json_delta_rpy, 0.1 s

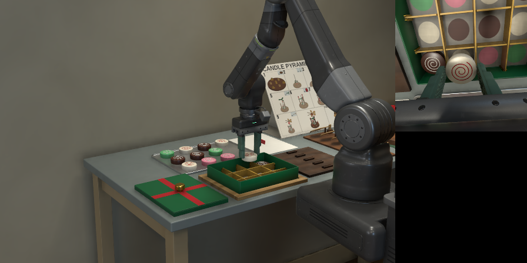R 519 65 72, 0 -1 -100, -12 99 -1, 49. Base. Camera -1036 982 685, 87 -41 -29, -43 -90 -1

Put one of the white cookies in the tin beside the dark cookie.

{"arm": {"position": {"x": 0.0, "y": -0.2, "z": -0.5}, "grip": 0.43}}
